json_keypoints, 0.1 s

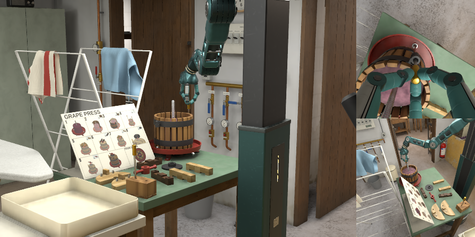R 491 -401 256, 1 -1 -100, -99 14 -1, 8, tips 0 -12 151, 10 6 151, -12 7 151. Base. Camera -900 1703 621, 56 -81 -18, -82 -57 0
{"arm": {"points": [490.2, -399.9, 375.5, 505.1, -403.0, 255.7, 477.4, -399.1, 255.4], "thumb": [0.0, -11.6, 151.2], "index": [10.4, 6.0, 151.2], "middle": [-11.6, 6.7, 151.2]}, "base": [0.0, 0.0, 0.000]}

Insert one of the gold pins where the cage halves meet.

{"arm": {"points": [489.9, -399.8, 356.4, 508.7, -403.7, 236.6, 473.9, -398.8, 236.2], "thumb": [0.0, 10.1, 138.1], "index": [-16.4, -9.9, 130.9], "middle": [16.4, -9.3, 129.3]}, "base": [-0.1, 0.0, 0.000]}
